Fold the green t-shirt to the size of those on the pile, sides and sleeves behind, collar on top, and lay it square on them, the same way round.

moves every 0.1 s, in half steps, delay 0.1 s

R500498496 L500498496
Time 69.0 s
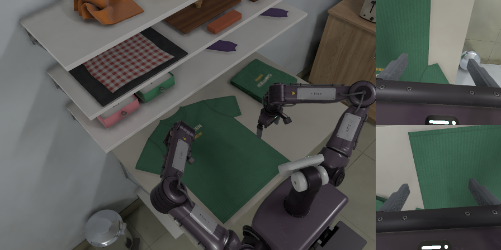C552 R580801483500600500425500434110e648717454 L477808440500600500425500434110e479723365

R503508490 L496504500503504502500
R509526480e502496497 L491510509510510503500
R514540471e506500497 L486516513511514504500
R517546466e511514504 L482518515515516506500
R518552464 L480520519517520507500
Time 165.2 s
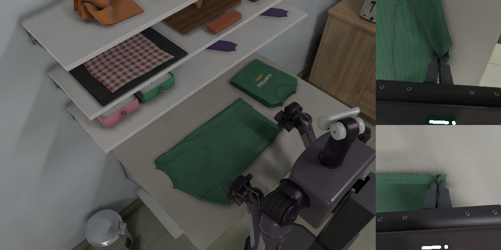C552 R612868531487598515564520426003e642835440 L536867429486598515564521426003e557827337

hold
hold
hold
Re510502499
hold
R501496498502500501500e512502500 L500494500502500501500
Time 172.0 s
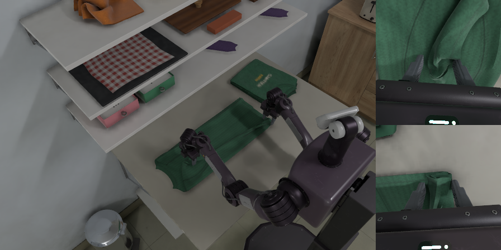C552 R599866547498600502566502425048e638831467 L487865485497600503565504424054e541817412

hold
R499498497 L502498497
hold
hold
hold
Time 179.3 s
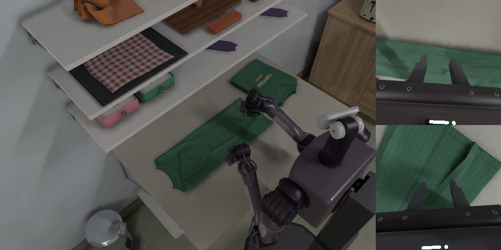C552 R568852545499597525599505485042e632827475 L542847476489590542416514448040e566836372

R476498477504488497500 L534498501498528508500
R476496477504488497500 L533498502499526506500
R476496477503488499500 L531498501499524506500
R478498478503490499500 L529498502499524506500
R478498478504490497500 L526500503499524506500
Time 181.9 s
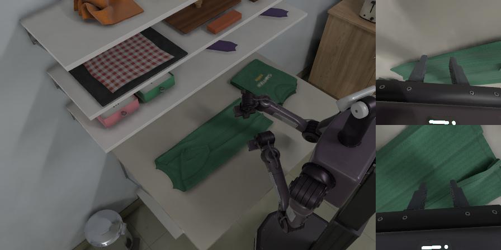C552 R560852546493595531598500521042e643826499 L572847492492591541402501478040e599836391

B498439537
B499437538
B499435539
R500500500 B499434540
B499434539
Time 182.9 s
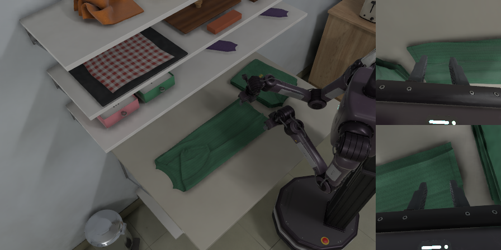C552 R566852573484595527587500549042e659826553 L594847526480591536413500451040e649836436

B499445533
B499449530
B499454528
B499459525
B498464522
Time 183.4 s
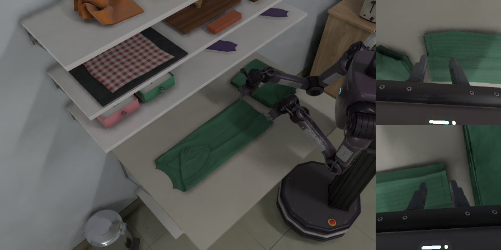C552 R566852586481595525580500560042e661826580 L600847543475591533420500439040e668836463

B498469519
B499475515
B500481511
B500487508
B499493504
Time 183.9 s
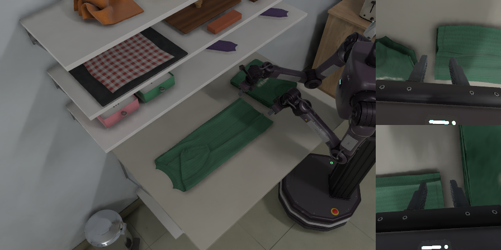C552 R566852591479595523576500565042e661826589 L602847550473591532424500435040e673836473

hold
hold
hold
hold
hold
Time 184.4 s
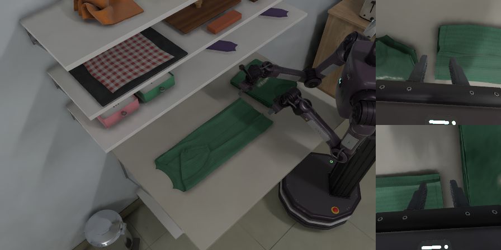C552 R566852592479595524576500565042e661826590 L602847550473591532425501434040e674836474

hold
hold
hold
R499504493498500499500 L497508496
R495512488497500496500 L491516495498500499500
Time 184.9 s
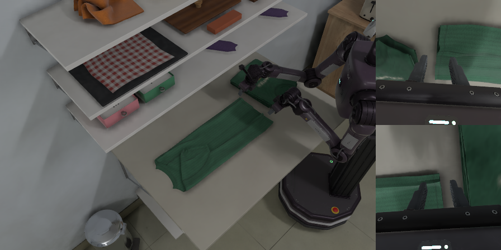C552 R566852591480595523576500565042e661826590 L602848550473591532424500434040e674836474

R492516486496500495500 L490522494
R490518485493500496500 L490526494498502499500
R493520484493502496500 L490528494497502498500
R494520485496502495500 L490528494
R496522491496500495500 L491528495498500499500
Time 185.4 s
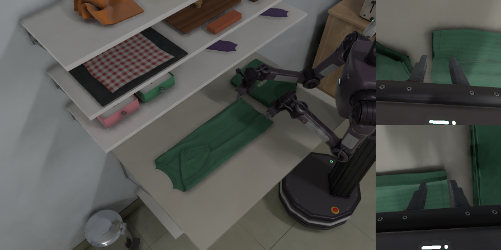C552 R563857588484597519576500565042e658825588 L598855549475592530424500435040e675836475

R498524492494500494500 L495530497497500498500
R499524493495500497500 L495530497497500498500
R498522495497500498500 L496528495497500498500
R499520497497500498500 L499524497497500496500
R501516498497500498500 L499520497497500496500
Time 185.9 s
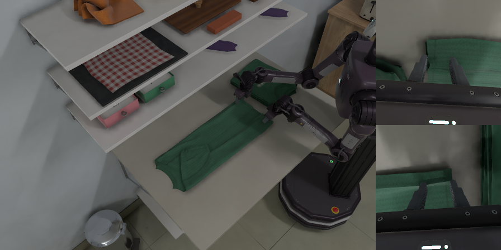C552 R562865586488598514576500565042e656824587 L596864548477594527424500435040e675836476

R503508499498500499497 L501512498498500499500
R503500499500500500508
hold
hold
hold
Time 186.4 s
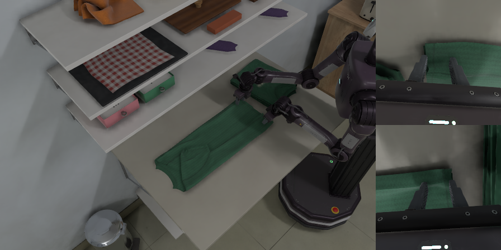C552 R562866586489598513576500565039e656824586 L596866548478594526424500435040e674836475

R501500498
hold
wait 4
R503502499 L501502498
hold
R503502499
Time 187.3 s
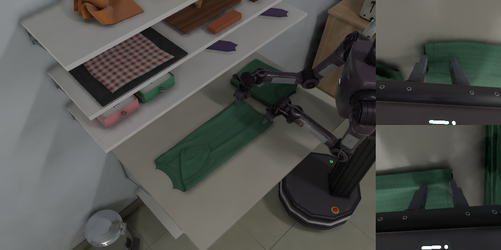C552 R562867586489598513576500565040e656824587 L596866548478594526424500435040e675836475

R501502498 L502500501
R503502499
R502502501 L503500499
L501502498
R501502498
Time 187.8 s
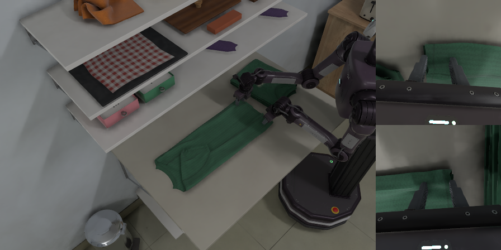C552 R562867586489598513576500565040e657824587 L596866548478594526424500435040e675836475

hold
R503502499500500500493 L503502499500500500493
R503502499
R503502499
R503502499500500500504 L501500498
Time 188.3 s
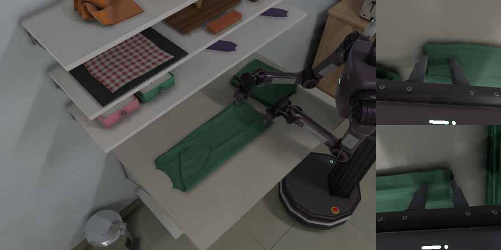C552 R562868586489598513576500565040e657824587 L596867548478594526424500435036e675836475

R503504499 L501502498
hold
R501502498500500500496 L502502501500500500496
hold
R502504501 L501502498
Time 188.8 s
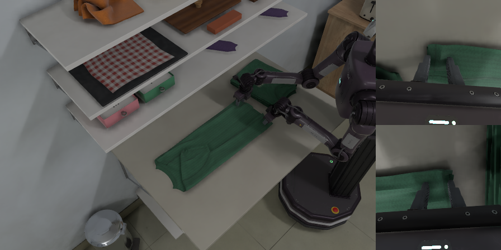C552 R562869586489598513576500565034e657824587 L596868548478594526424500435029e675836475

L501504498
hold
hold
R501504498500500500494 L501502498500500500494
hold
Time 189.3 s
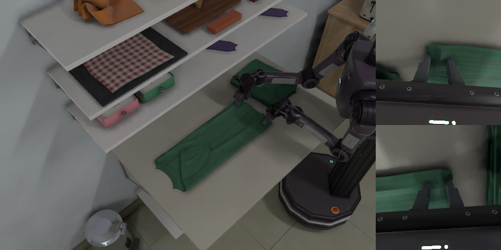C552 R562869586489598513576500565024e656824587 L596868548478594526424500435029e675836475

L500504500
hold
hold
hold
R501502498500500500495 L501504498500500500496
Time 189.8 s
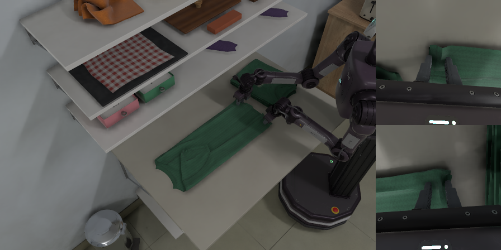C552 R562869586489598513576500565024e656823587 L596868549478594527424500435024e675836476

hold
hold
R503504499
hold
hold
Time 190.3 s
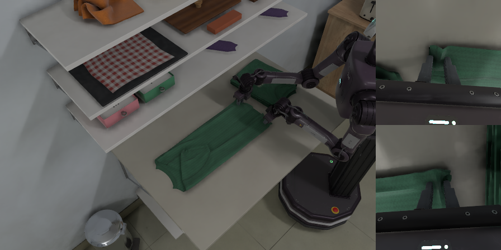C552 R562869586489598513576500565019e656824587 L596868549478594527424501435020e675836476

R501504498500500500494 L501504498497500501493
hold
hold
L501504498500500500504
hold
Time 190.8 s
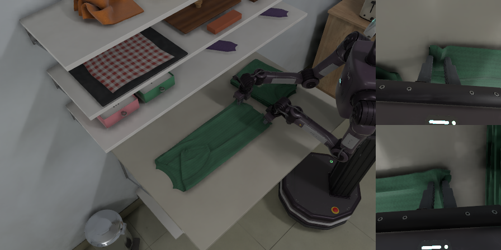C552 R562869586489598514576500564014e656823587 L596868549477594526424500435014e674836475

L504506497
hold
L501506498
R501504498500500500496 L501506498499500497496
hold
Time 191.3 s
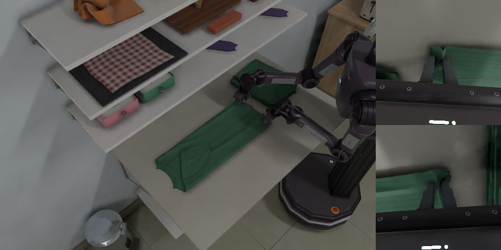C552 R562869586489598514576500564014e656823587 L596868549477594526424500435014e675836475

R501504498500500500496 L501506498500500500495
R501504498500500500505
L504504497
hold
hold
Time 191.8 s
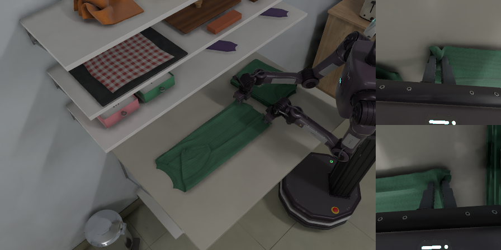C552 R562869586489598514577499564013e656823587 L596868549478594527424500435009e675836475

R503502499499498502510 L501506498
R503502499499498502497 L501506498498500499497
R501504498500500500500
hold
hold
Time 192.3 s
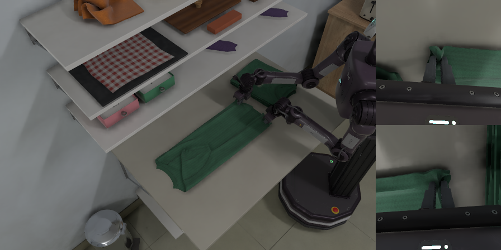C552 R562869586489598513576500565019e656823587 L596868549478594526424500435004e675836475

L504504497500500500503
R503506499
R503504499500500500504
hold
R503506499500500500495 L501504498498500499495
hold
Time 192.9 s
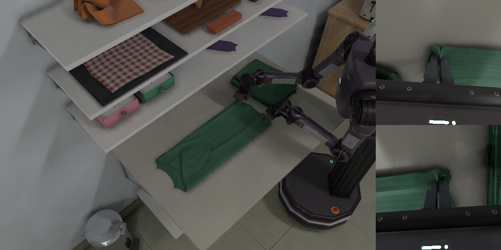C552 R562869586489598513576500565003e656824587 L596868548477594527424500435005e675836475

R503504499
L503506499
hold
L504504497
hold
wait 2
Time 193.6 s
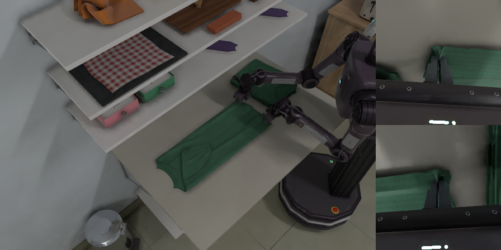C552 R562869586489598513576500565002e656824587 L596868548478594526424500435003e675836475

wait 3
R501498498501500503500 L500498496500500500500
R497490496503500504500 L498490495501500503500
R494482494504500505500 L496484495502500505500
R493476492503500506500 L495480493502500505500
R495472493502500508500 L493476492502500505500
R495472493505500507500 L493474492502500505500
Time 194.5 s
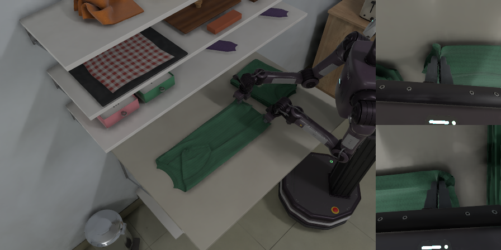C552 R561866585485598516576501565002e657824588 L595865547475593527424499435003e675836474

R493474492505500507500 L493476492502500505500
R492474493503500506500 L493476492502500505500
R492474493503500506500 L493478492502500505500
R495476493503500506500 L492478493502500505500
R497480494503500506500 L494482494503500504500
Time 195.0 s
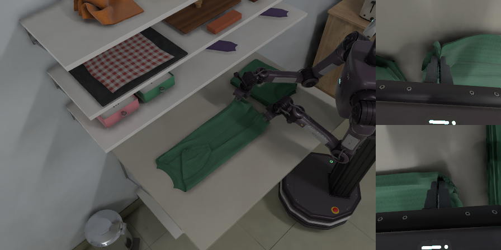C552 R558859583479596519576504565002e656823589 L593858545471591529424496435003e674836473

R497484494503500506500 L497484494503500504500
R499490497 L499490497
hold
hold
hold
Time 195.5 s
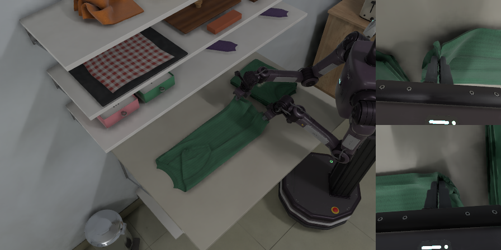C552 R557855582475594521576505565002e656823590 L591855544468590530424495435003e675836473

R501498498
hold
R501496498 L502496497
R497488496503500504500 L497488494501500503500
R493478492505500507500 L491478491502500505500
R488470489506500510500 L489470487502500508500
R486466488505502512500 L485466485501502510500
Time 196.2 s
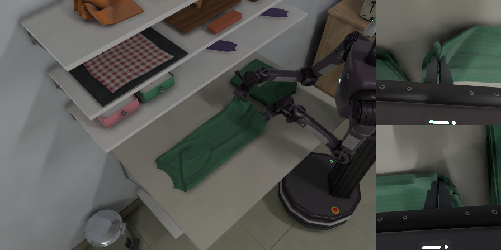C552 R556853581473593523576506565002e655822590 L590853543467589531424494435003e675836473

R486462488507502513500 L484466484503502511500
R484462487507502513500 L484462484504500509500
R484460487507502513500 L485460482503500511500
R484460487508500514500 L484460484503500511500
R483458486508500514500 L484460484503500511500
